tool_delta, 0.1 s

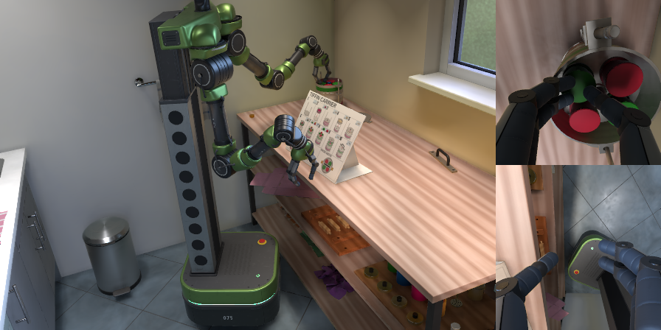R 129 861 1538, 0 100 0, -88 0 -47, 48, tips 0 -33 146, 12 32 146, -12 32 147. L 346 825 2595, 2 100 2, 98 -2 20, 10, tips 0 15 146, 12 -12 147, -12 -12 147. Base. Camera 1762, -4 45 89, 100 9 0

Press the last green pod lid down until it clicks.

R499497499499500500501t500500500i500500500m500500500 L498498527503498500501t500500501i500499502m500498503 B500500500
